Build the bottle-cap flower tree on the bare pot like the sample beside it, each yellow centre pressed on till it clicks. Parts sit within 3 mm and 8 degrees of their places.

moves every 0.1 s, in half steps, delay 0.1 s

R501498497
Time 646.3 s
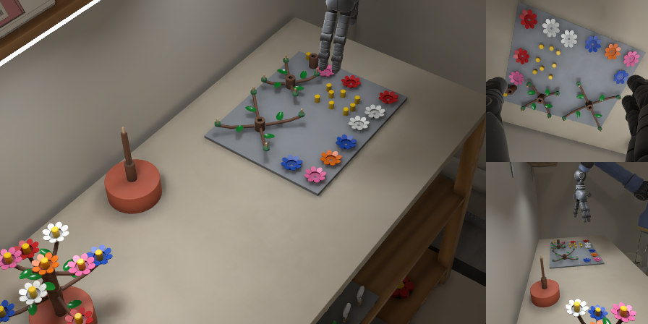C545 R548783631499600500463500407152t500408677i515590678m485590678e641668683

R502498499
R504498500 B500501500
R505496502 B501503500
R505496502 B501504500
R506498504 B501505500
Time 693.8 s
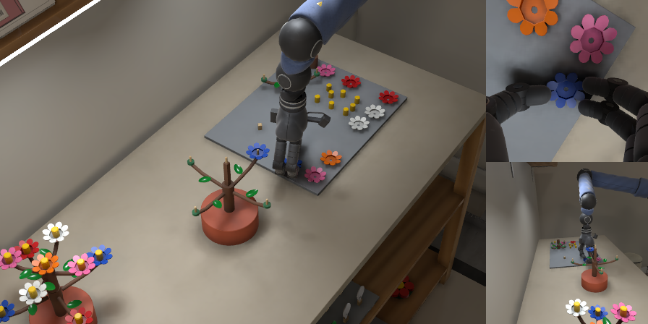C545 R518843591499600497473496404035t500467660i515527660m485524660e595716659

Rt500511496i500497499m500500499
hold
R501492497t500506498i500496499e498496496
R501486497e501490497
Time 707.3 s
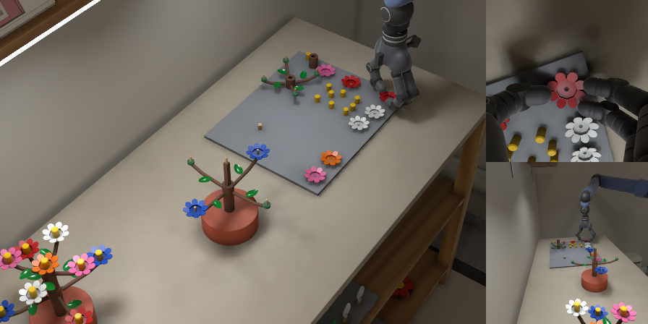C545 R584843648501600497550497413033t500470659i515528660m485525660e676721690

R501478497
R501474497
R501472497i500496499
R501474497
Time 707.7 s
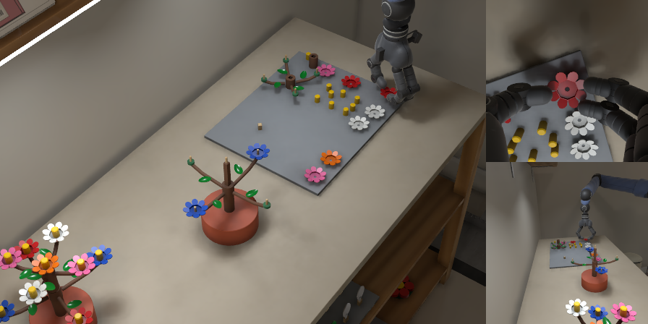C545 R584839648501600497549497413033t500471659i515528661m485525660e677721690

R501482497
hold
hold
hold
R498484496
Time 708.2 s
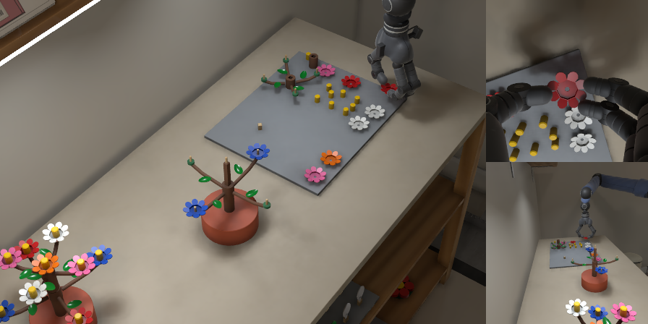C545 R584836648501600497550497413033t500471659i515528661m485525660e678720690

R495466494e501488497
R482446484e489474494
R467434476e468460488
R449434462
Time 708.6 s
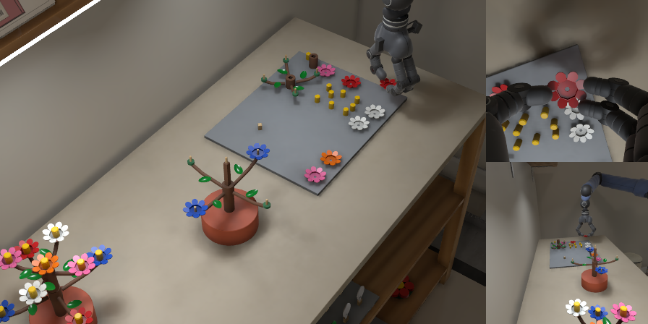C545 R582830647501600497550497413032t500471659i515528661m485525660e677717689

R436436453
R427444448499502498500
R424450445e417454473
R423456444500502500500e417456468
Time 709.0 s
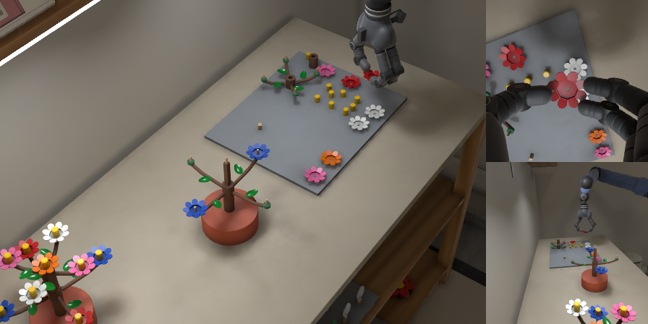C545 R568816638502600497549497413032t500471659i515528661m485525660e662705684

R420458443501504502500e416462467
R419464441e414468463
R416466440498502501500e415472460
R416470440498502501500e416478458
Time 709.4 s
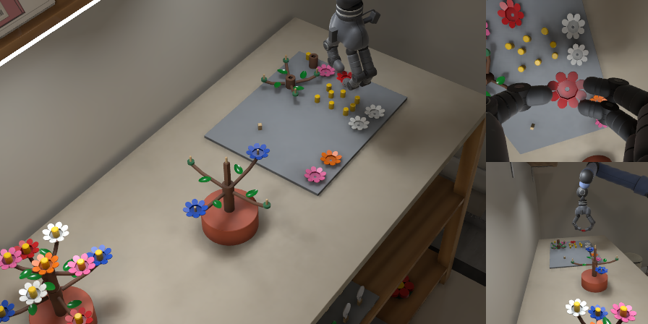C545 R550808626502600498547497412032t500471659i515528661m485525660e642695676

R417472442501504502500e418480457
R416474440e416484453
R414476439e417486451
R416480440498502501500e421490449
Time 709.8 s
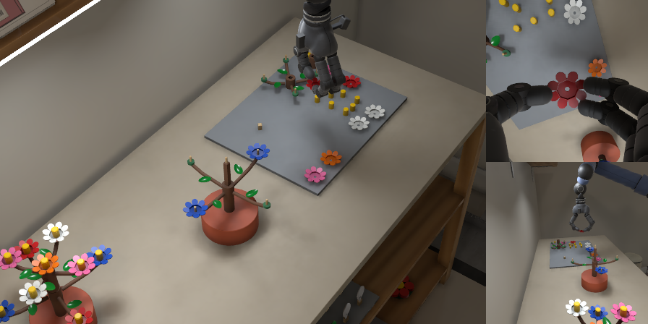C545 R531802613502600498545497411033t500471659i515528661m485525660e622689665

R414480439498504501500
R416482440501504502500
R416484438
R416486438501502502500e427494435
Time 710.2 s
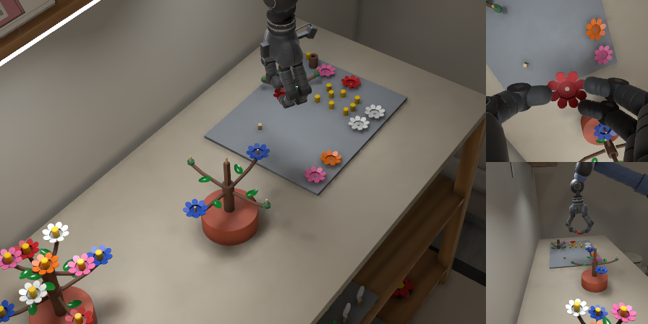C545 R512798600502600497543496410032t500471659i515528661m485525660e604687652

R416488438e432474417
R416492438499504503500t500504498e433478414
R414492439
R416496442501502502500
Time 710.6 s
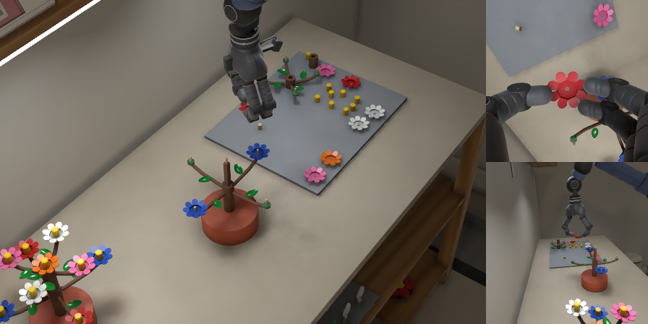C545 R492796587502600497541496409032t500471659i515528661m485525660e588682634

R415500441501502502500i500495498
R414506439
R416508440501502502500e434528412
R425514444e441530417
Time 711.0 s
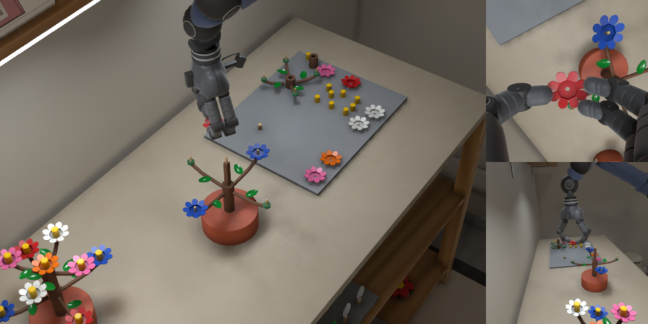C545 R475796576502600497540496408032t500471659i515528661m485525660e572686616

R436518453e452534430
R456520468e463532449
R474518481
R489506492t500503499i500496498
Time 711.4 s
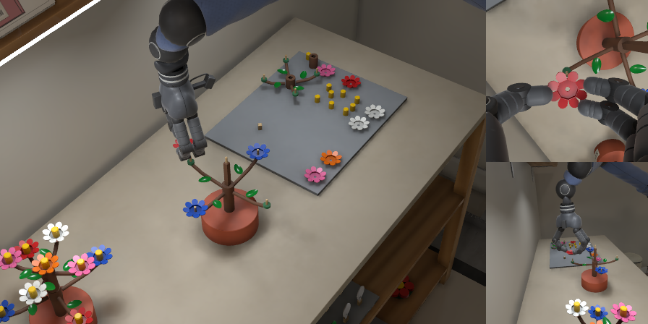C545 R458801564502600497539496408032t500471659i515528661m485525660e561692600

hold
hold
hold
R514502502501502502500
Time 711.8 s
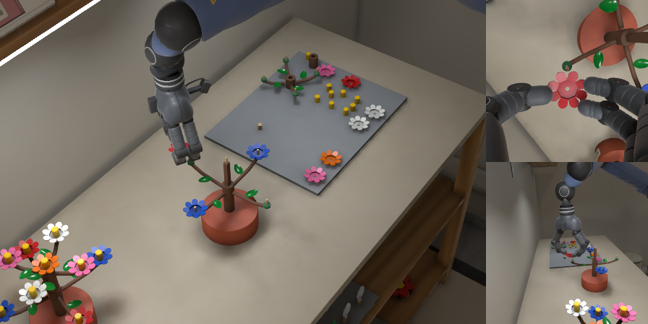C545 R457802563502600497539497408032t500471659i515528661m485525660e560693598

R526508508
R525514510498502501500
R517522508
R509522500
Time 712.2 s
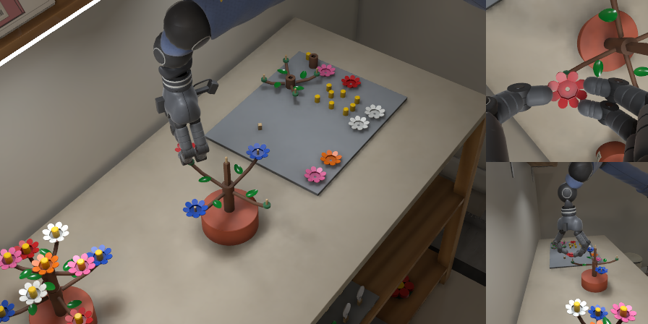C545 R461804565501600497538497408032t500471659i515528661m485525660e562693604

R503514496
R501508497502502499500
R502510499
R504510498500500500500
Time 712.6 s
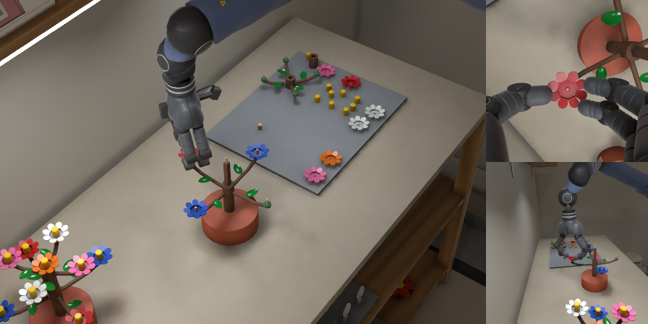C545 R461808565501600497538497407032t500471659i515528661m485525660e562695606

R502510499
Rt500500501i500499500m500503501
R501500497t500494505i500506504m500509505
Rt500490505i500509504m500514506
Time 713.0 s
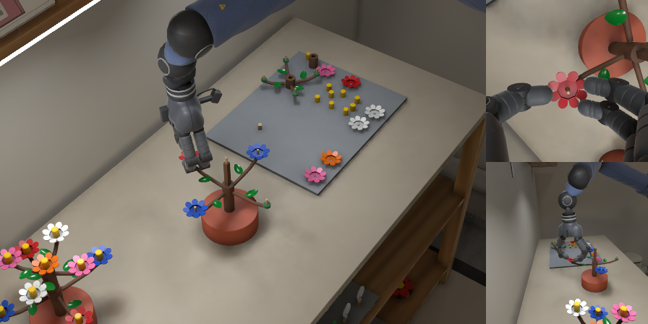C545 R461811566501600497537497407032t500471659i515528661m485525660e561697606

R503498496t500490504i500510505
Rm500507503
Rm500503501
hold
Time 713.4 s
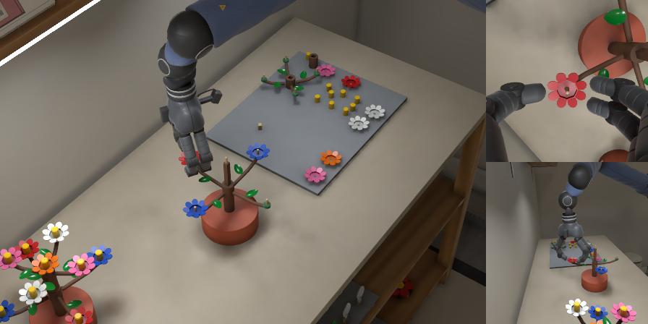C545 R462811565501600497538497407053t500461664i515538666m485538666e561697606

hold
hold
Rt500499501
hold
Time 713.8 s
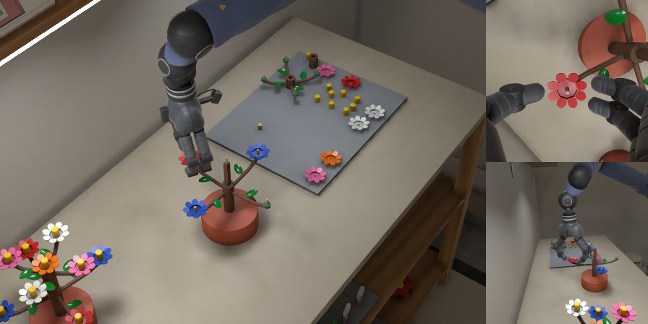C545 R462811565501600497538497407056t500460665i515539667m485539667e561697606

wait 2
R501482497t500501499i500499500m500499500
R504466498t500504498i500498499m500497499
R512458507t500501499i500499500m500499500
R525458521t500503499i500498500m500498500
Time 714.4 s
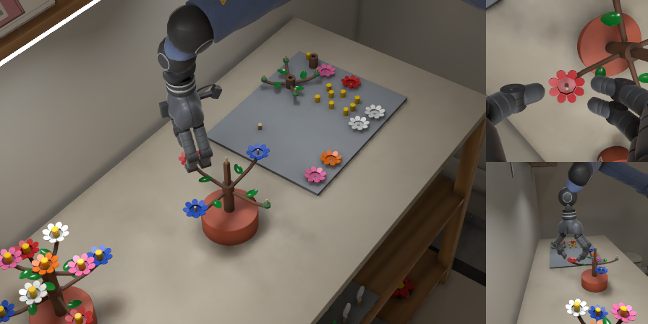C545 R462806566501600497538497407053t500462664i515538666m485538666e562695606

R545462543500494500500i500498500m500499500e537468540
R564474561500488500500
R573484572500480500500
R577494574500474500500
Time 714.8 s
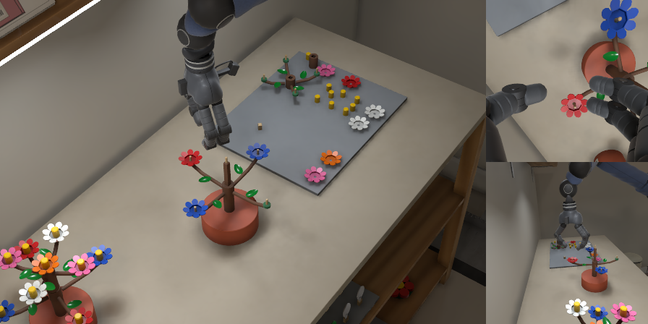C545 R473800577501600497544497410050t500464664i515536666m485537666e571688616

R576500573499470498500i500500499m500499499e557482566
R575504571501468497500
R576506573502468499500
R577510574500468500500t500498499i500501498m500501498
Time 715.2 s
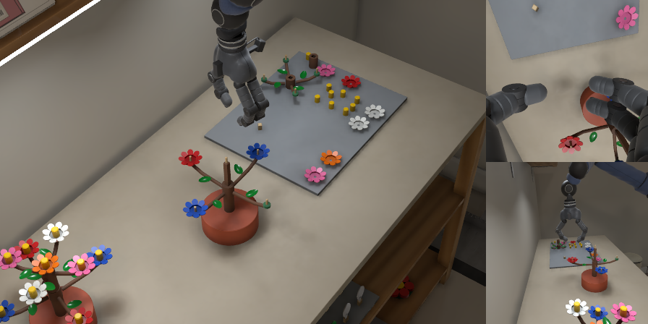C545 R490801593501600498563497423049t500464664i515536666m485536666e586683632

R575514575499468498500t500499500i500501500m500501500e561494555
R574516573501468497500t500498499i500501499m500501499e558512561
R573516572502468499500e560530571
R576522573500468500500e564524565
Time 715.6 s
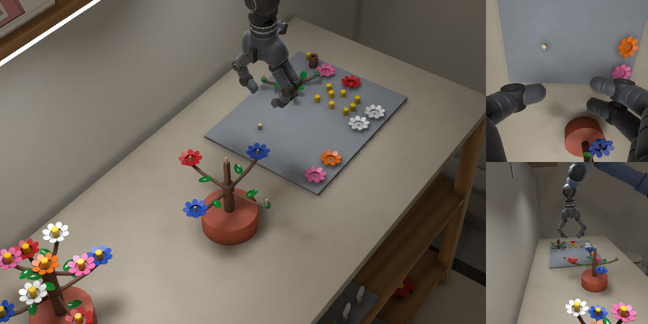C545 R507804610502600498580497441051t500462663i515537665m485537665e601682647

R576522573499466498500
R573520572502466499500
R573524570502468499500e566540560
R573528572502468499500e568546561
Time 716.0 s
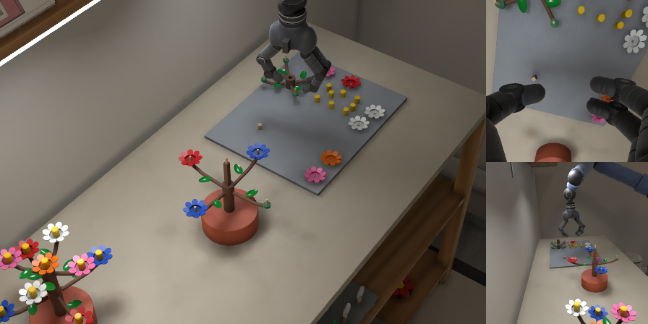C545 R523810627502600499593497463052t500462663i515537664m485537664e617685660

R574530573502468499500
R573528570502468499500
R571532566500468500500
R570536569500470500500e570552546
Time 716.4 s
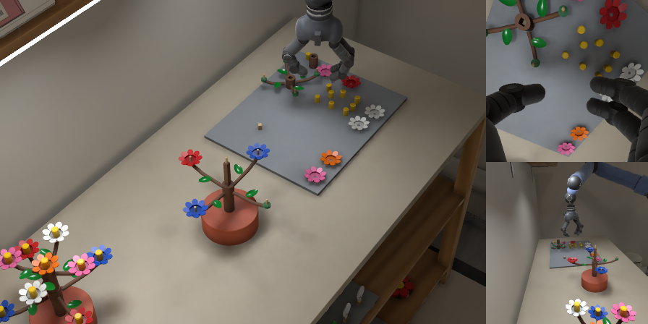C545 R540817643502600499599498488052t500462663i515537664m485537664e633693672

R570540569502474499500e570558545
R569544567502478499500
R560544558502488499500
R551544547502494499500
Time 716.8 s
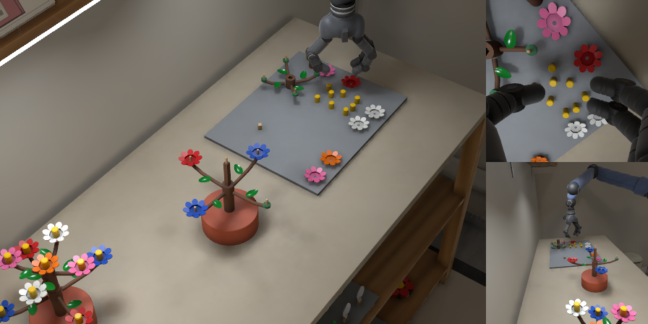C545 R555827658503600500600497506052t500462663i515537664m485537664e650703681

R535536532e531540519
R522526518e521544517
R510512507e509530509
Re502514504
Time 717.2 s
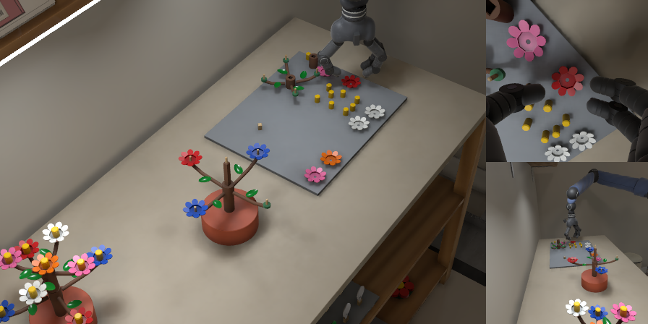C545 R561835665503600500600497508052t500462663i515537664m485537664e658712686

hold
hold
hold
hold
R501506497
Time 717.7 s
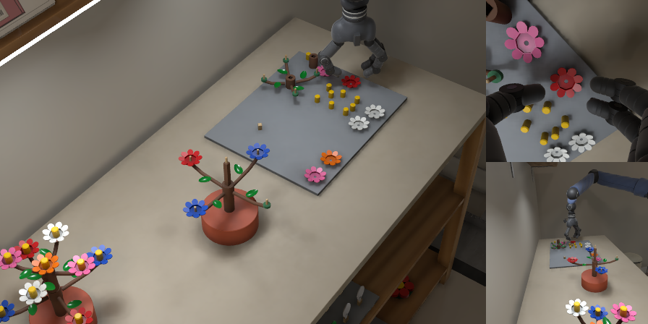C545 R562835665503600500600497508052t500462663i515537664m485537664e659713686

R503516496
R503524496
R501524497500498500500
R501518497
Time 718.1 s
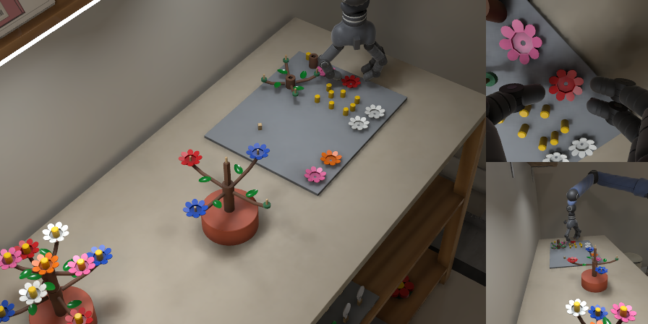C545 R562839665503600500600497508052t500462663i515537664m485537664e658715686

R501510497
R501506497
R502504499
hold
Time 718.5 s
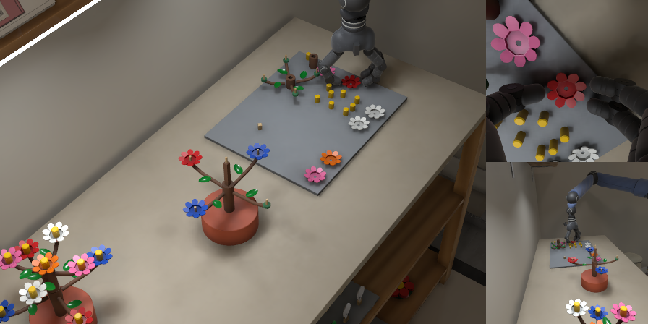C545 R562843665503600500600497509052t500462663i515537664m485537664e657716687

R501498497
Rt500503497i500496496m500497496
Rt500512496i500488496m500489496
hold
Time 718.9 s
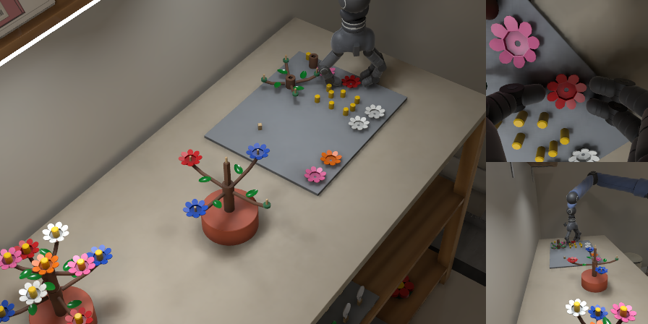C545 R562843665503600500600497509049t500463661i515535662m485535662e657717687

Ri500491498m500490498
Rt500493503i500499499m500499499
Rt500493503i500500499m500499499
Rt500495502i500500499m500499499
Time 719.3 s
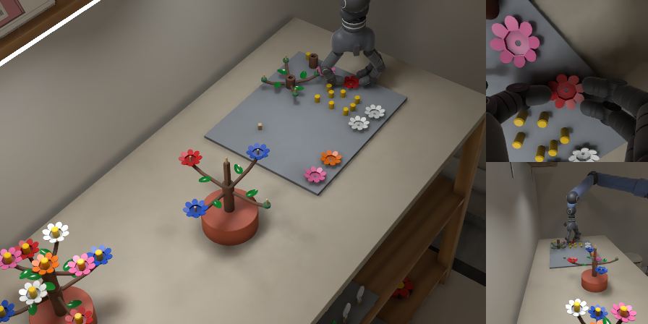C545 R562843665503600500600497509036t500468660i515527660m485527660e657716687

R501492497t500503497i500494499m500494499
R501484497t500505496
R501476497
R501474497t500504498m500496500
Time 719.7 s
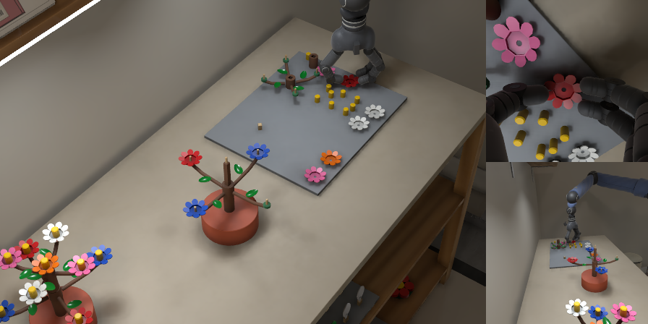C545 R562841665503600500600497509034t500467659i515524660m485524660e657716687

R501472497i500497499e504488498
R502474499
R501482497t500504498i500496499
hold
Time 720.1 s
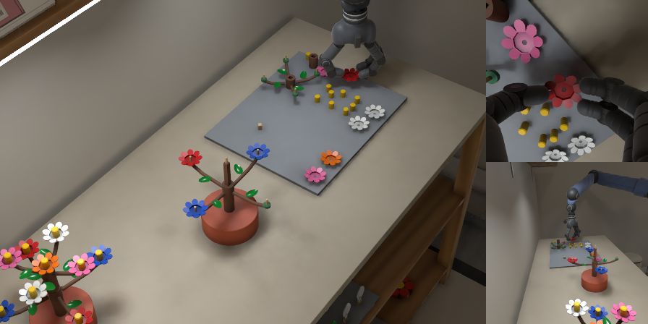C545 R562836665503600500600497509033t500467659i515523660m485524661e659714686

Rt500505498m500495498
hold
R501494497
R500482496
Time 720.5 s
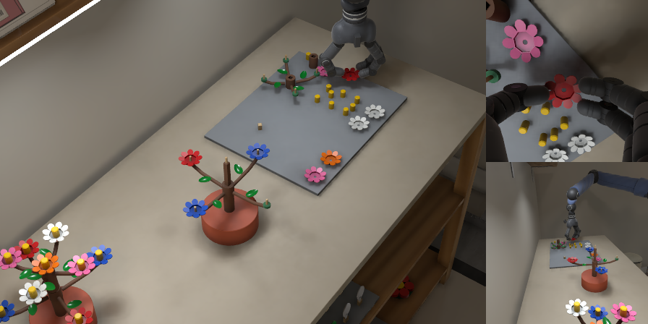C545 R562836665503600500600497509033t500467659i515522660m485524661e659713686

R498468492
R492450479
R487438462500502500500
R477434442500504500500e473464484
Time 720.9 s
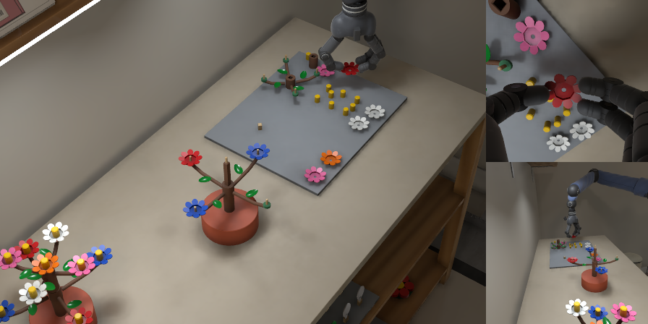C545 R561828662503600500600497508033t500467659i515522660m485524661e659711686

R470434426500504500500e459458478
R467442416499506498500e450464477
R466450414499506498500e445470477
R463456411499506498500e442470474
